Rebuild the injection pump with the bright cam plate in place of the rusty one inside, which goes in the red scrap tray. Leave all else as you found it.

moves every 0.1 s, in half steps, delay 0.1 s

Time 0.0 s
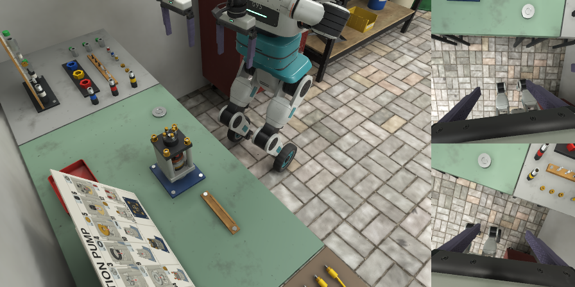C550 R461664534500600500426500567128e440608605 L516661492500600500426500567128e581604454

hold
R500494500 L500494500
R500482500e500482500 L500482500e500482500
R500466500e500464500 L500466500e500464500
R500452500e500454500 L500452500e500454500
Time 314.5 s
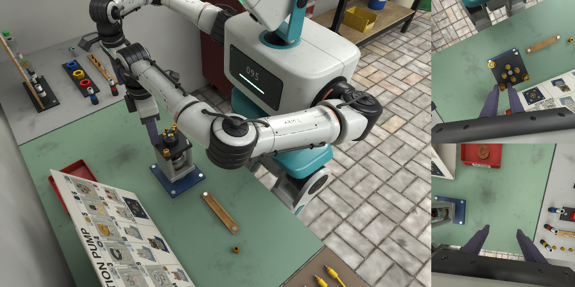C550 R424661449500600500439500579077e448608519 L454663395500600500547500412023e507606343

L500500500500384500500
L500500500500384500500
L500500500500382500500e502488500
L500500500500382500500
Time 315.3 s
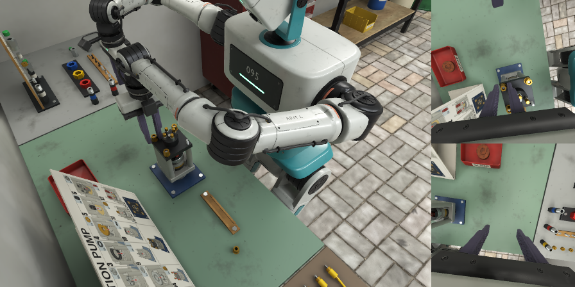C550 R424661449500600500439500579077e448608519 L454663395499600500578500562023e508602343

L500500500500384498500
L500500500500384500500
L500500500500384500500
L500500500500384500500e504484503
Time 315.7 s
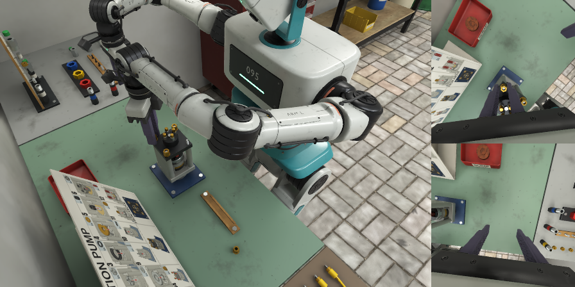C550 R424660449500600500439500579077e448608519 L454663395500600500503500600023e508600344

L500500500500384500500
L500500500500384500500
L500500500500384500500e503484504
L500500500500384500500
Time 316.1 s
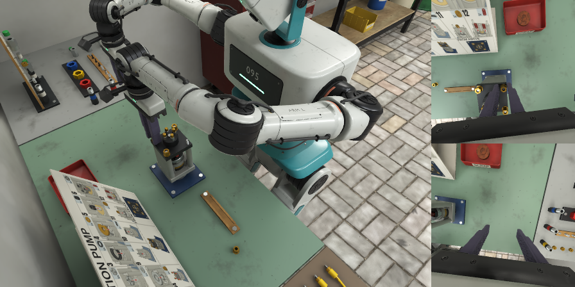C550 R424660449500600500439500579077e448608519 L454663395500600500425500567023e509597344

L502500500500388500500
L500500500502424500500
L500500500500468500500
hold
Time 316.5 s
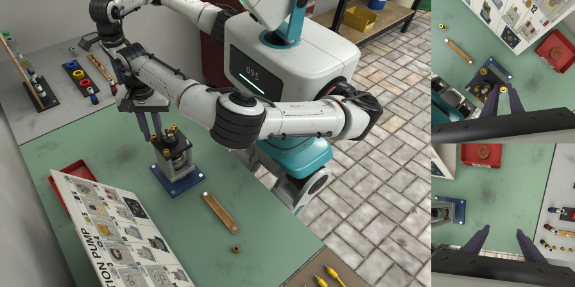C550 R424660449500600500439500579077e448608519 L454663395500600500400500498023e510594345

hold
L500500500500502502477
hold
hold
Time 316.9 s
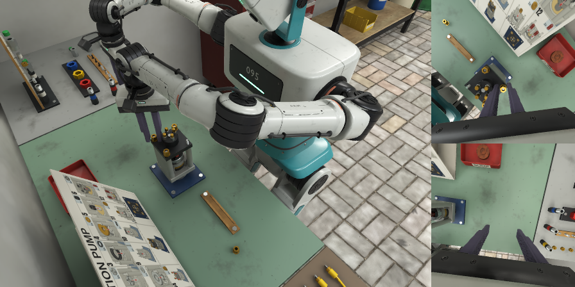C550 R424660449500600500439500579077e448608519 L454663395500600500400500495023e510594345

hold
hold
hold
L500500500500502500500
L500500500500540500500e500500500
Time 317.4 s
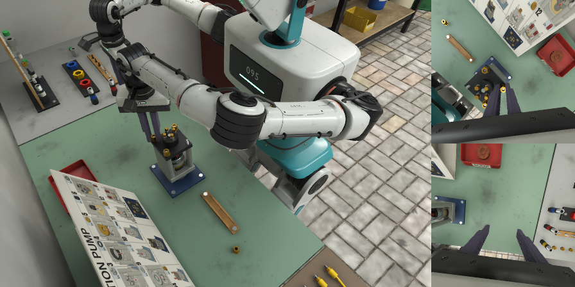C550 R424660449500600500439500579077e448608519 L454663395500600500400500495014e510594345

L500500500500588498500
L500500500500612498500
L500500500500618500500e497514496
L502500500500620500500
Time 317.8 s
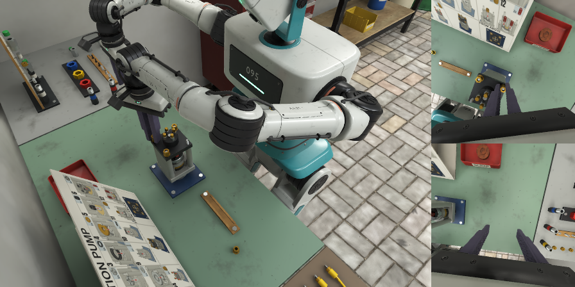C550 R424661449500600500439500579077e448608519 L454663395500600500412500547014e509596344

L502500500500620500500
L502500498500620500500e496514497
L502500498500620500500
L503500496500620500500
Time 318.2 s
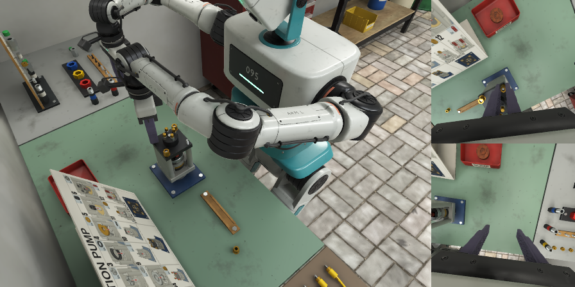C550 R424661449500600500439500579077e448608519 L453663396500600500482500598014e508599344

L503500496500620500500e498510498
L503500496498618500500
L503500494498618500500
L503500494498620500500e498506500
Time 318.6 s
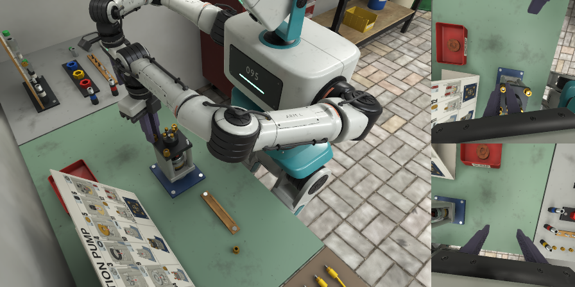C550 R424661449500600500439500579077e448608519 L453663396500600501565500576014e508602344

L501500494498620500500
L501500492498620500500
L501500492500618502500
L499500492500618502500e501504496
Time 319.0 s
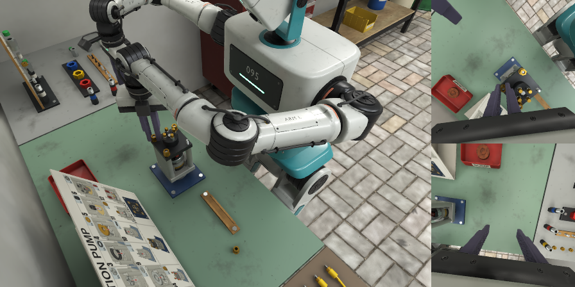C550 R424660449500600500439500579077e448608519 L454663396500600501600500495014e507605344

L499500494498620502500
L499500494498620502500
L497500494498618502500e500504498
L497500494500618502500
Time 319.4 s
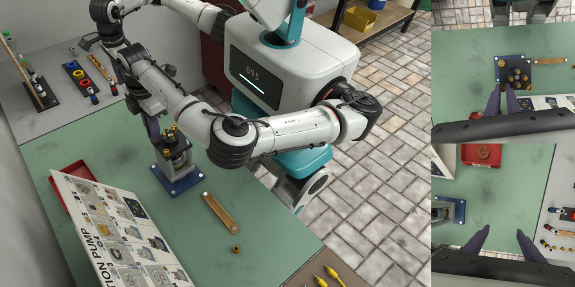C550 R424660449500600500439500579077e448608519 L454663396500600501559500419014e507607343

L497500496500616502500
L497500496498582502500
L501500496498536500500
hold
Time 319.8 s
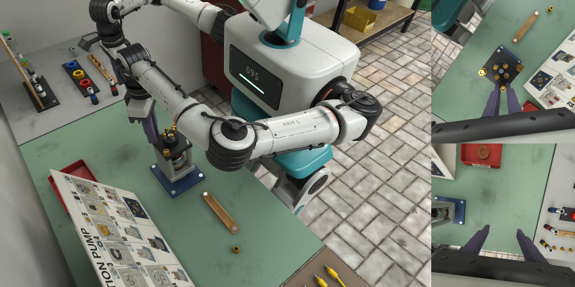C550 R424661449500600500439500579077e448608519 L454663396500600500487500401016e507608343

hold
L500500500500500500500
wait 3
L500500498500500500510
L500500498500500500508
hold
hold
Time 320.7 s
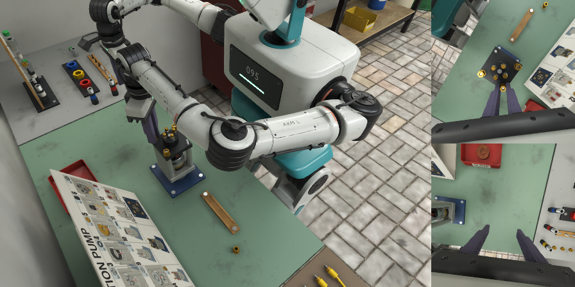C550 R424660449500600500439500579077e448608519 L454663396500600500483500401016e507608343

L500500500
L500484500500496500500
L502458498500490500500
L509440489500474500500e509462495
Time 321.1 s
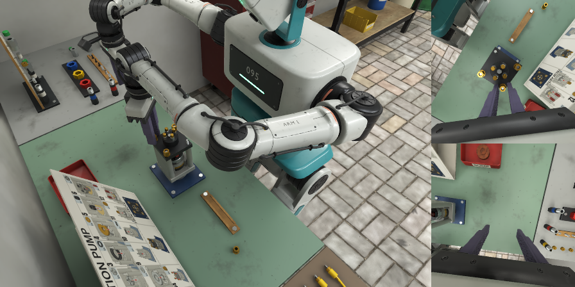C550 R424660449500600500439500579077e448608519 L454662395500600500484500401024e507607344

L521434475500450500500e523442479
L543450451500428500500e537448450
L562474427500412500500e553474418
L576500413500404498500e565494404
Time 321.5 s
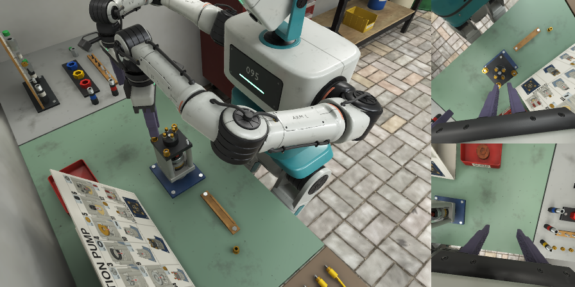C550 R424661449500600500439500579077e448608519 L459650390499600500519500402024e512597338

L581522406500398498500e575504401
L581538406500396498500e585508406
L580546410500396498500
L578552411500396498500
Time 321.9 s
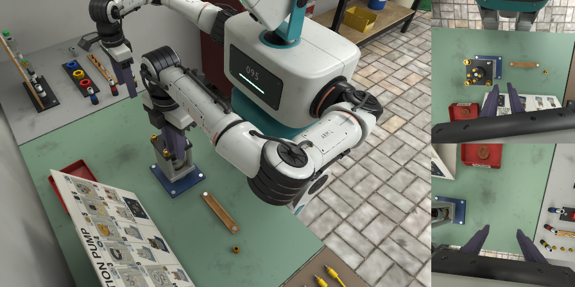C550 R424660449500600500439500579077e448608519 L475653370499600500581501441024e528597317

L576558413500396498500
L574564415500396498500
L573568417500396498500e601526455
L571572420500396498500e600538463
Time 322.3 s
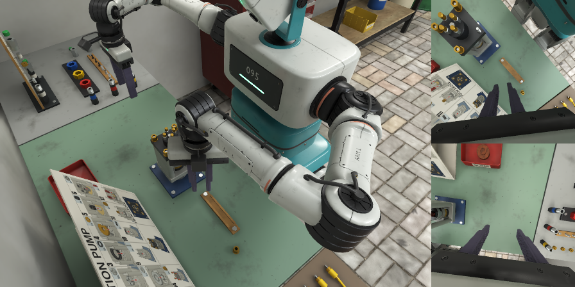C550 R424660449500600500439500579077e448608519 L492665351499600500599501515024e549603302

L566576424500396498500
L562584429500398498500
L557590437500398498500
L540584455498416500500
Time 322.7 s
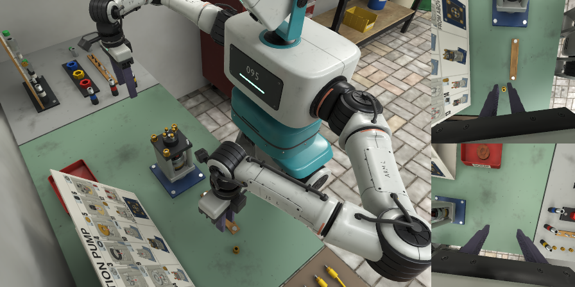C550 R424660449500600500439500579077e448608519 L507682335500600501559500580024e571612296

L521572475498446500500
L507546491500472500500
L500520498
hold
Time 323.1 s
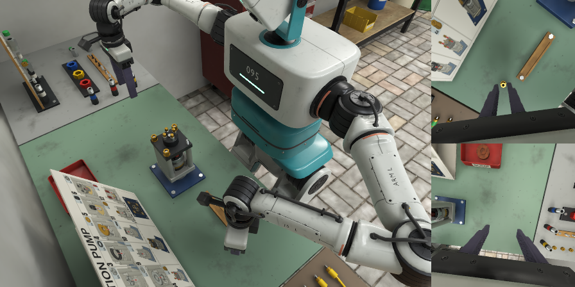C550 R424660449500600500439500579077e448608519 L513697328500600500518500598024e580619295

hold
L500498500
hold
L500500500500500500503
L500508500
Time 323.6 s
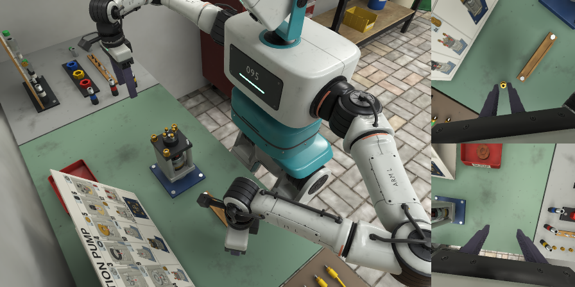C550 R424660449500600500439500579077e448607519 L513698328500600500517500598024e580619295

L500518502
L500522502
L500522500e492500501
L500518500
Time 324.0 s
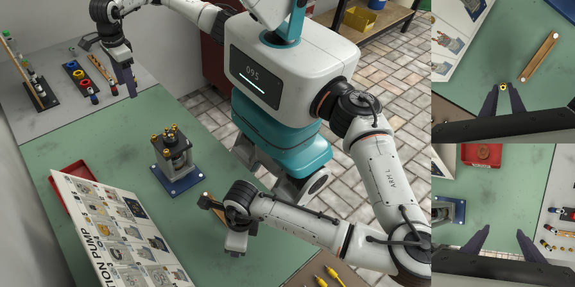C550 R424660449500600500439500579077e448607519 L513702329500600500517500598027e579621295

L500514500
hold
hold
L500500500500500500473
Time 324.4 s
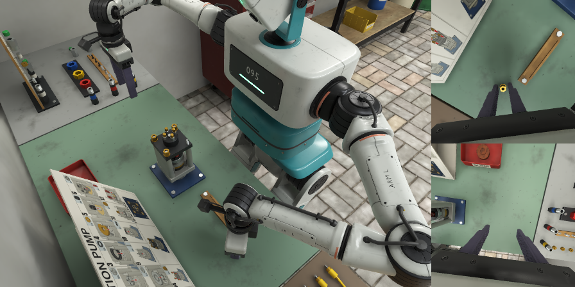C550 R424660449500600500439500579077e448608519 L513704328500600500517500598027e579621295

hold
hold
hold
hold
L500486502500496500500
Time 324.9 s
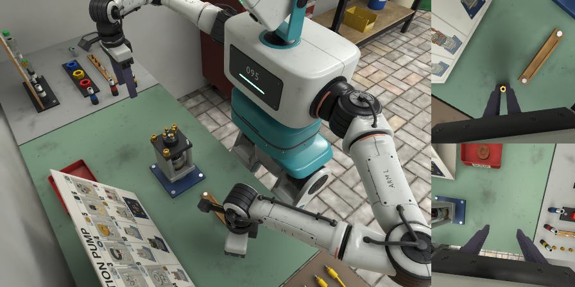C550 R424660449500600500439500579077e448608519 L513704329500600500517500598014e579621295

L497462504500488500500
L489438519500472500500
L476420543500452500500
L465412564500438498500
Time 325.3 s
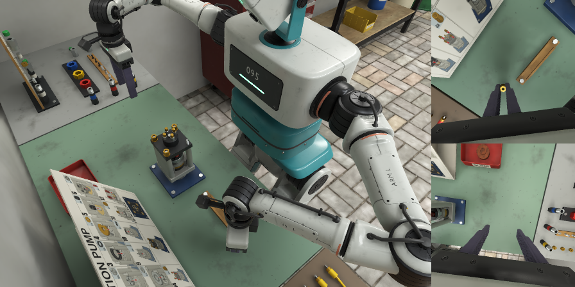C550 R424660449500600500439500579077e448608519 L512697330499600500507500600014e578618295

L460416575500434498500
L457422581500432498500e411450519
L455426585502432500500
L452428587502432500500
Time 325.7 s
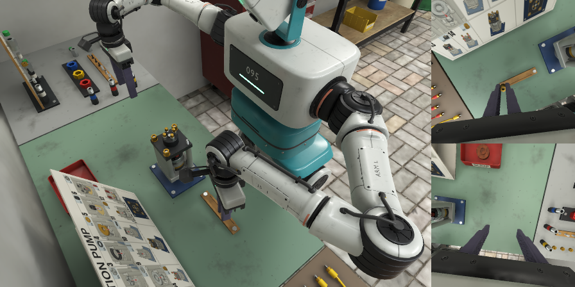C550 R424661449500600500439500579077e448608519 L503678346500600499460501592014e561610298

L452432589502432500500
L452438593500432500500
L449442594500430502500e421442564
L449446596502430502500e428444571
